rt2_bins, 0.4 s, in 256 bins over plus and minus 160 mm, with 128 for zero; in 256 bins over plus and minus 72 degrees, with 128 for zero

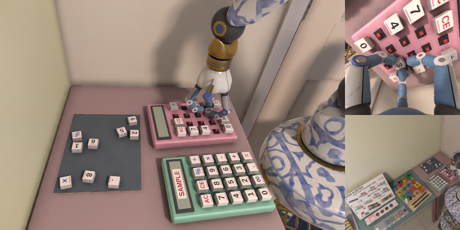R 353 -138 40, -1 0 -100, 57 -82 -1, 24, tips 0 -21 132, 15 9 131, -18 10 132. Base. Camera 561 385 505, -16 -73 -67, -99 11 11

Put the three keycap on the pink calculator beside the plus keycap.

0 128 128 131 128 128 128 206 128 127 128 128 128 128 127 128 128 128 128 128
